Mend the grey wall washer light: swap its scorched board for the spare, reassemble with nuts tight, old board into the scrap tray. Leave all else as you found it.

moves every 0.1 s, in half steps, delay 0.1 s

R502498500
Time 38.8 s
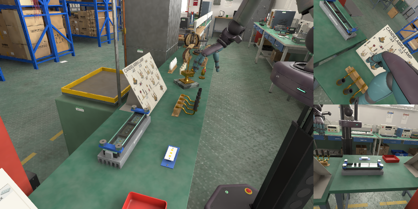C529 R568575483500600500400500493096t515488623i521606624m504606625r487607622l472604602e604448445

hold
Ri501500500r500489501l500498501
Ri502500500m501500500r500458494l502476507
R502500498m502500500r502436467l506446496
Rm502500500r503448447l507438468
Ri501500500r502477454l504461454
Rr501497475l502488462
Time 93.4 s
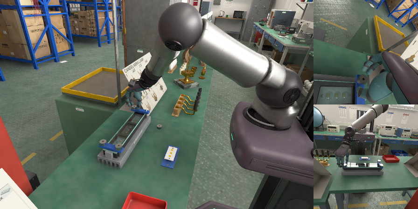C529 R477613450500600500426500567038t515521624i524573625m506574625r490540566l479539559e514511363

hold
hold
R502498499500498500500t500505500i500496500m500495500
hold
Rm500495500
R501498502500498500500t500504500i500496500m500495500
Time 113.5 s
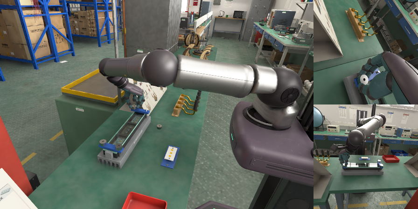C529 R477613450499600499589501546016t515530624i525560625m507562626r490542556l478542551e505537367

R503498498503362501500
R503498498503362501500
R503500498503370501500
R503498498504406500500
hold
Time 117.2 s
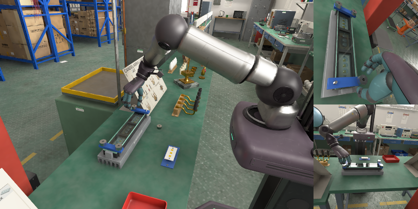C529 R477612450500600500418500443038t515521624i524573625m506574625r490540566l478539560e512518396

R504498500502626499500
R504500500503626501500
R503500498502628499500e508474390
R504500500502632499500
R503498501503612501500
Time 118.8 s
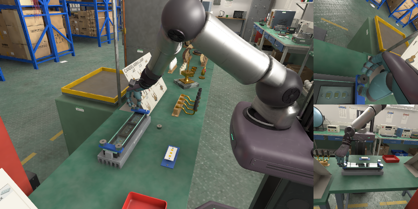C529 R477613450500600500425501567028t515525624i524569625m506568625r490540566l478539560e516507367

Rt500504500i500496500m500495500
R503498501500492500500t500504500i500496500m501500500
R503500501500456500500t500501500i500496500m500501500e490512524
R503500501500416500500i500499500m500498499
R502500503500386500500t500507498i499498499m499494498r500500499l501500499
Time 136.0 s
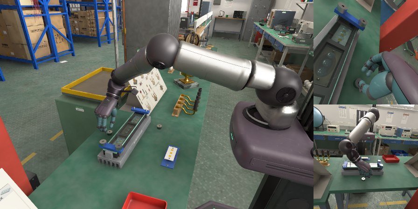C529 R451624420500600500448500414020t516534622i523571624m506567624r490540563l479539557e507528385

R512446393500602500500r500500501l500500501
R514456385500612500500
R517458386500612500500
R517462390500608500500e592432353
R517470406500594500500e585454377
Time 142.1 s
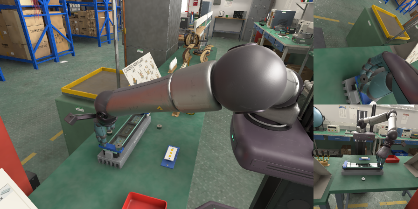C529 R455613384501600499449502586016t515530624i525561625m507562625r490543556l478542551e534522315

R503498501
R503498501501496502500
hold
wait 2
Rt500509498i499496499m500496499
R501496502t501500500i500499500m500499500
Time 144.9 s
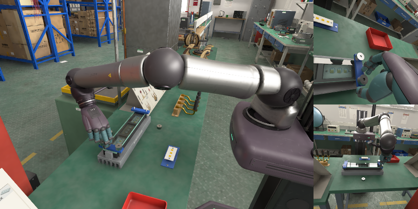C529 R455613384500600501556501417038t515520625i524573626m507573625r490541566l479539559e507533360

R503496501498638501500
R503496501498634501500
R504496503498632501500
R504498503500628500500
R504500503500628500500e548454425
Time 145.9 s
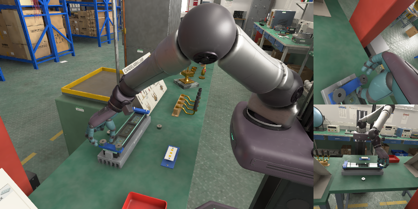C529 R455613384501600499402501481038t515520625i524573626m507573625r490541566l479539559e524510336

R500496500502548503500
hold
hold
hold
hold
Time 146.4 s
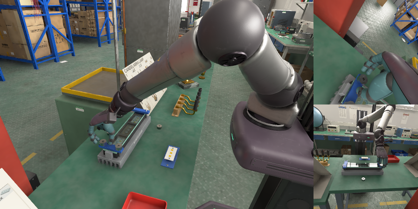C529 R455613384500600500402500521038t515520625i524573626m507573625r490541566l479539559e530508329

R503498501t500506500i500494500m500495500
R504498500
R504498500500498500500t500506500i500494500m500495500e500506496
Rt500505500i500494500m500494500
Rt500505500i500494500m500495500
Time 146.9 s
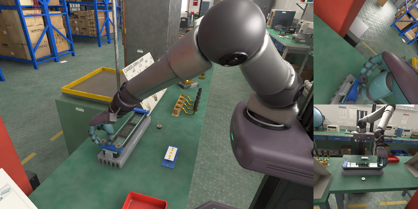C529 R455613384500600500402500521027t515526625i524567626m507568625r490541566l479539559e530508329

R503500501500498500500t500505500i500494500m500494500
Rt499505500i500498500m500499500
R503500501500490500500t500506498i499496498m499497498
R503500501499456498500t501512496i499493498m499494497r500500497l500500498
R501500502499416498500t502517494i498490497m499491496
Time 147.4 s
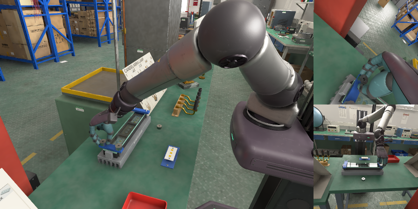C529 R455613383500600500402500519019t515530625i524563626m507564626r490541566l479539559e530509329

R501498502500386500500l501500497e445520569
R502498503501374502500t500517494r500500497l501501497
R504496503499372503500
R504496503498370501500r500500497l500500498e444542584
R502496503497370499500t499517495r500500497l500500498
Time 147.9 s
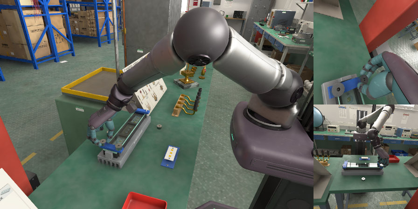C529 R455613383500600502416501446017t517530624i523561625m506562625r490540561l479540555e520512342

R502498503497370499500
R501496502497370499500t498517495m500493498r500501497l500501498
R501496502499368498500
R501498502500366500500
R501498502500364500500r499501499l500501499
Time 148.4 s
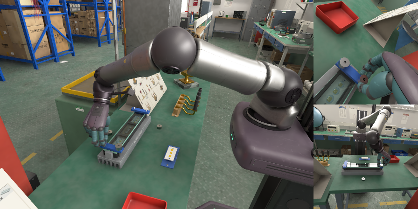C529 R455613383500600501496501400017t517530624i523561625m506562625r490541557l479540553e510523357

R501498502500364500500
R503498501499362498500
R503498501499362498500t497517494r500501499l500501499e491548496
R502498499499362498500
R502498499500362500500
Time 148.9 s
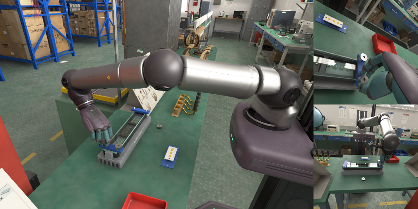C529 R455613384499600500582500443017t516530624i523561625m506562625r490542556l478541552e506536360

R501498497502362499500
R501498497502362499500
R501498497502362499500
R503498496502362499500e564492364
R503498498502360499500e580502355
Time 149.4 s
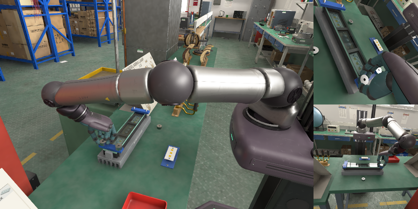C529 R455613384500600499592501538017t515530624i523561625m506562625r490543556l478542551e511537343

R505498497503360501500e590514357
R503496498503360501500e595502374
R503496498503362501500
R504496500503362501500
R506498499501362502500
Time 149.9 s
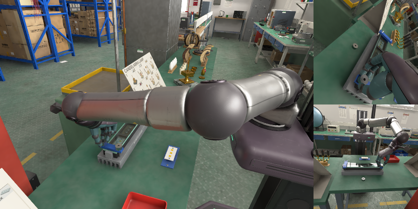C529 R455613384501600498516501599017t515530624i524561625m506563625r490543556l478542551e528536317

R507498501502368503500
R507496501504406503500
R505496502504450503500
hold
R505498502
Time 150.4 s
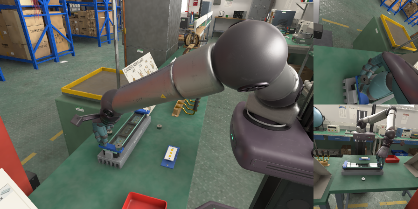C529 R455613383501600500440501580017t515530624i524561626m506563625r490543556l478542551e534514320

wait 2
Rt499508498i499496499m500496499
R504496503t500499500i500499500m500499500
R504496503500502500500t500498500i500502500m500502500
R504496503500510500500t500496500i500504500m500504500
R504496503498546501500t499491500i500511500m500510500r500499502l500499501
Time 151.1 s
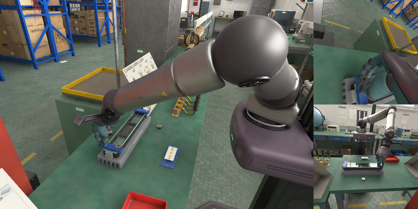C529 R455613384501600500439500579021t515528624i524564626m506564626r490543556l478542551e535513320

R503496501498588501500t499490500i500511499m500509500r500497503l500500503e496614447
R501496497501620502500t500495500i500507499r500498506l500499503
R502496499503634501500m501501499r500499504l501498506
R503498501502638499500i500499500r500500503
R504498503502636499500r500500502l500500503
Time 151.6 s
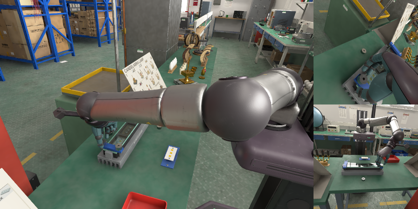C529 R455612383500600499505501600038t515520624i524574625m506573625r490540561l478540556e532533313

R504498503502636499500r500500502l500500502
R504498503500634500500r500500502
R504496503499634498500r500500502
R502496503497634499500r500500502
R502496503497634499500r500500502l501499501
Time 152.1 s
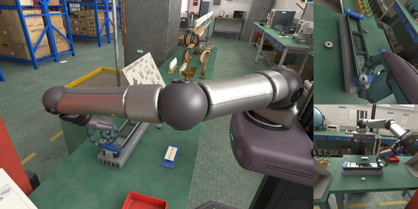C529 R455613383499600500587500550037t515520624i524573625m507573625r490540564l478540559e515543333

R504496503497636499500e456484627
R504496503497636499500e472462614
R502494503498638501500
R501494502498640501500
R500494500498640501500
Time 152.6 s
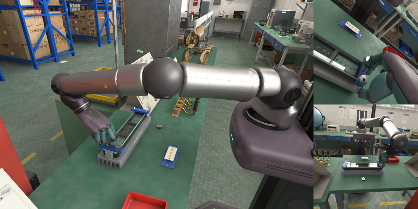C529 R455613384500600501589501455037t515520624i524573625m507573625r490540566l479539560e506539357

R502496499497642502500
R500496500497640502500
R503496501498640501500
R503496501498638501500
R503496501499634503500
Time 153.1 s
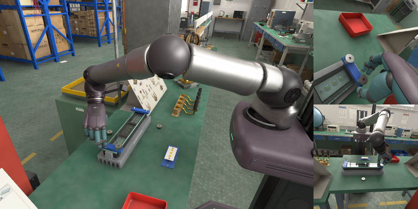C529 R455613383500600501507501400037t515520624i524573625m507573625r490540566l479539560e509526358

R504498503501630502500
R504498503500628500500
R504500503500628500500
R504500503501628502500
R504500503501628502500e559470412
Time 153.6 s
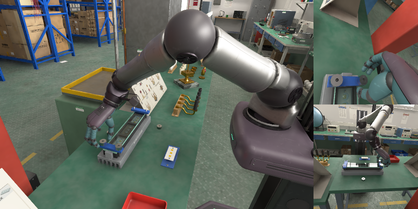C529 R455613383501600500422500438037t515520624i524573625m507573625r490540566l479539560e517513347

R504500503503630501500
R503498501503626501500e561484416
R501496502503590501500
R500496500502548503500
hold
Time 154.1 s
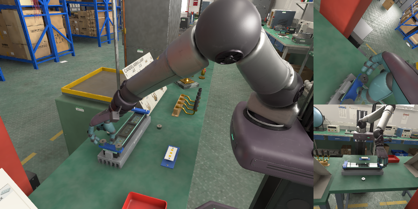C529 R456613384501600499402501517037t515520624i524573625m507573625r490540566l479539560e529508331

hold
hold
hold
Rt500505500i500496500m500496500
hold
R503498501500498500500i500496500m500496500
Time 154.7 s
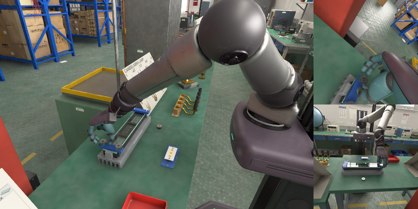C529 R455613383500600500402500521036t515521624i524572625m507572625r490540566l479539560e530507329

Rt500504500i500496500m500496500
Ri500496500m500496500
R504498503500498500500t500503500i500496500m500496500
Rt500504500i500496500m500496500
R501498502500492500500t500504500i500496500m500496500
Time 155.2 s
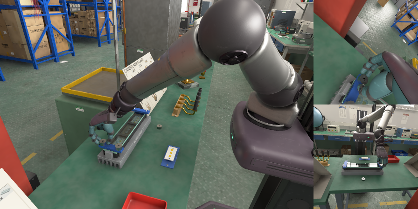C529 R455613383500600500402500520023t515527624i524565625m506565625r490540566l479539560e530507329

R503500501500456500500t500504500i500496500m500498500
R503500501500416500500t500503499i499499499e461518545
R501500502500386500500t501509497i499497498m500496498r500501498l500501498
R503498501500374500500t501515495i499494498m499493497r500500497l501500497
R504498503498370501500t500516495i499493498e440532586
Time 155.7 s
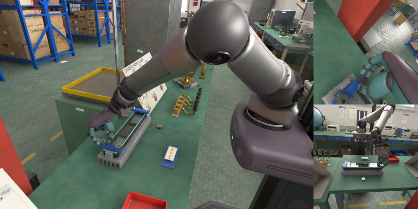C529 R455613383501600501402501481019t516529624i523563625m506563625r490540566l479539559e525509335

R504498503498370501500r500500497l501500497
R504498503497372499500t499516495m500494498r500500497
R503496501497372499500l500500497
R503498501497370499500r500500497l500500498
R503498501499368498500l500500498
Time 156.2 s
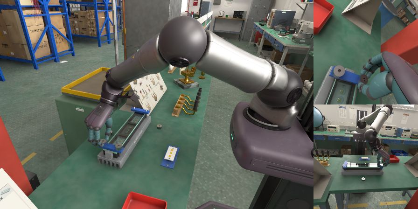C529 R455613383499600501458501409017t516530624i523562625m506562625r490540561l479539555e514517352

R503498501499366498500e468574541
R503498501499364498500t499516495r500501498l500501498
R503498501499362498500
R503498501500362500500
R503498501500362500500t499516495r499501499l500501499
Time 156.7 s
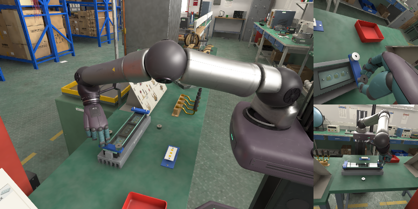C529 R455613384499600500553500415017t516530624i523562625m506562625r491541558l479540552e507531361

R503498501502364499500
R502498499501364497500
R502498499502362499500r500501499l500501499
R502498499502362499500
R503498498502362499500
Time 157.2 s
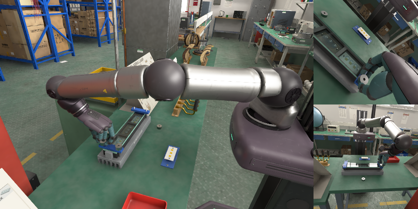C529 R455613384499600499600501499017t515530624i523562625m506562625r490542557l478541551e508539352

R503498498502362499500
R504498500502362499500e578494363
R504498500503360501500e586504366
R504498500503360501500t498515495r500501500
R503496501503362501500
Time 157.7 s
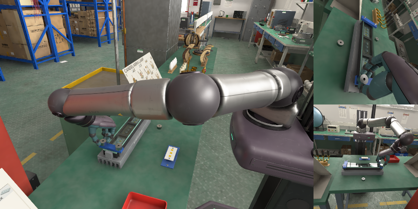C529 R455613384500600498554502584017t516530624i523562625m506562625r490542556l478542551e521537325

R503496501504362503500
R504498500504362503500
R505498502502370503500
R505498502504408503500
R505496502502450503500
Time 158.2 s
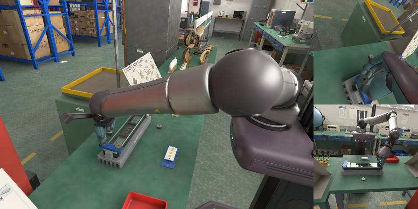C529 R455613383502600499457502590017t514530624i523562625m506563625r490543556l478542551e534520316

hold
hold
R504498503
hold
Rt500508498i500497499m500496498
Rt500501500i500499500m500499500
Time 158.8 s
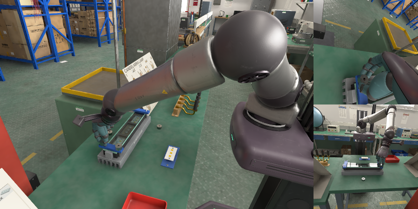C529 R455613383501600500438501579018t515530624i524562625m506563625r490543556l478542551e534512321

R504496503500502500500t500498500i500502500m500502500
Rt499496500i500504500m500504500
R503496501500526500500t499492500i500509500m500510500r500499502l500499501
R503498501500568500500t500492500i500509500r500498504l501498505
R500498500501606502500t500495500r500499503l500499504
R501496497501628502500r500499506l501498504
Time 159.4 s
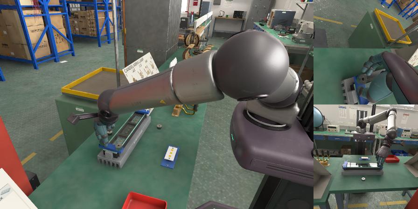C529 R455612384501600499458501591035t514522624i524572625m506572625r490541559l478540553e535518317

R502496499503636501500l500499504
R504498503502638499500r500499505l501499504
R505498504502638499500r500500502l500500503
R504498503499636498500r500500502
R504496503499636498500l500500501
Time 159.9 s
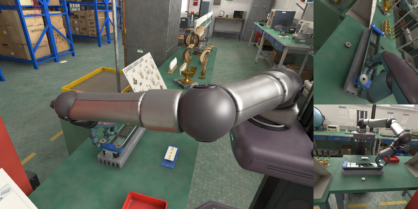C529 R455612383500600500553500585038t514521624i524573625m506573625r490541565l479539559e524540321

R504498503497636499500
R505496504497636499500
R505496504497636499500e451492630
R503496505497636499500e465472622
R502496504498638501500e476454605
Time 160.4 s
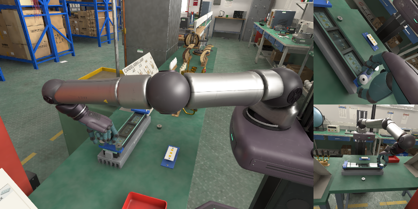C529 R455613383500600501600500502038t514521624i524573625m506573625r490541566l479539559e509543347

R501494502498640501500
R502494499497640502500
R502496499497640502500
R502496499497640502500
R501496502498640501500
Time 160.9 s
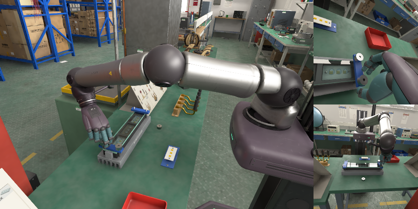C529 R455612383500600501554501416038t514521624i524573625m506573625r490541566l479539559e507532360

R501496502498640501500
R501496502498636501500
R503498501499632503500
R504498503501628502500e542446436
R504498503500626500500
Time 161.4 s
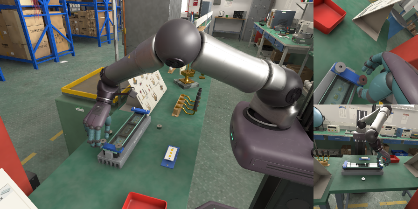C529 R455612383500600500458500409038t514521624i524573625m506573625r490541566l479539559e513518354

R504498503500626500500
R504500503501626502500e556468414
R504500503503630501500
R503500501503632501500
R503498501501610502500e554486432
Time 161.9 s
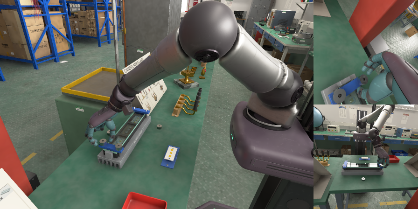C529 R455613384501600500402501482038t514521624i524573625m506573625r490541566l479539560e523509338

R503498501502568503500
R501496502
hold
hold
hold
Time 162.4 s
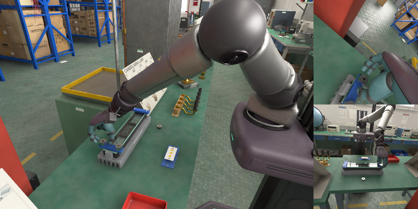C529 R455613384500600500402500521038t514521624i524573625m506573625r490541566l479539559e530507330

Rt501504500i500496500m500495500
hold
Rm500495500
R503500501499498498500t500503500i500497500m500495500
Rt500503500i500497500m501495500
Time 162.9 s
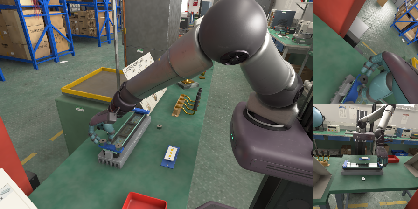C529 R455613383500600500402500521029t515524624i524569625m506568625r490541566l479539559e530507329

R501500502500498500500i500497500m501495500
R501498502500498500500t500503500i500497500m500495500
R503498501500492500500t500503501i500497501m499500500
R503498501500456500500i500497501m500501500
R503498501500416500500t500499500i500496500e461516545
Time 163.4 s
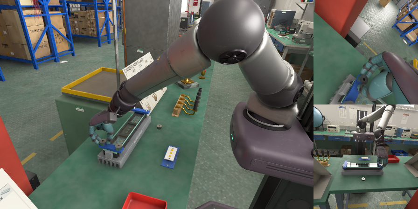C529 R455613383501600500401501517022t515528625i524565625m506564626r490541566l479539559e530507330

R502498503500386500500i500494500
R502498503498374501500i500494500
R504498503498370501500t500503499i500499499m500498499e438532587
R506498503498370501500t500510498i499497498m500496498r500500499l500500499
R506498503498370501500t501517496i499495497m499493497r500500497l501500497
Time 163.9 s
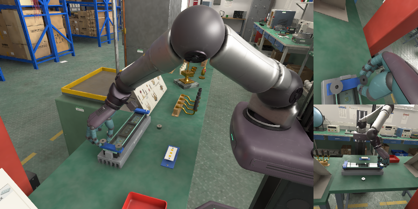C529 R455613383500600502421501438021t516527624i524561626m507564625r490541566l479539559e520511343

R505498504497372499500t501519495i498492498m499493498
R504498503497370499500t500517495i498492497r500500497e457564563
R504498503499368498500i498491497m500494498r500500497l501501497
R504498503499366498500
R502498503499364498500t499516495m500494497r500500497
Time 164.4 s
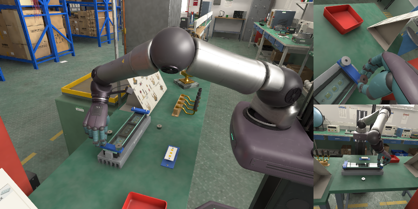C529 R455613383499600501505501400017t516530624i523562625m506562625r490541561l479539555e510522357

R502498503499364498500r500500497l500500498
R503498501500362500500
R503498501500362500500m500493497r500501497l500500498
R503498501502362499500
R503498501502362499500
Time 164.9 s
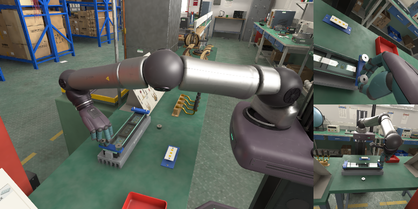C529 R455613384498600499587501451017t515530624i523562625m506562625r491541558l479540552e506535360

R502498499502362499500r499501499l500501499
R502498499502362499500
R502498499502362499500
R502498499502362499500e561494370
R502498499502362499500r500501499l500501500e578500363
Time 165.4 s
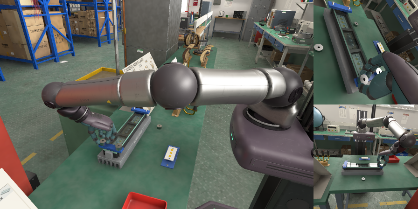C529 R455613384499600498588502548017t515530624i523561625m506562624r490542556l479541551e511538342

R502498499503362498500e587506367
R503498501503362501500
R504498500503364501500
R504498500501366502500e576448435
R504498500504368503500
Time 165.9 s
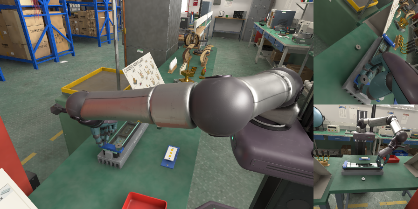C529 R455613384501600498507502600017t515530624i523561625m506562624r490543556l478542551e528534317

R504498500504372503500
R504498500504404503500
R504498500502446503500
hold
R504498500501494502500
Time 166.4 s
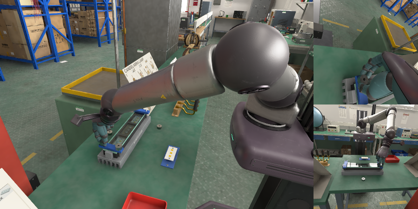C529 R455613383501600500440501580017t515530624i523561625m506562624r490543556l478542551e535515319

Rt499514496i499492498m500494498
Rt499511497i499494498m500495498
R504498503t499507498i499496499m500497499
Rt500501500i500499500m500499500
Rt500498500i500501500m500501500
R504496503500502500500t500496500i500503500m500503500
R503496501498518501500t500492500i500509500m500508500r500499501l500499501
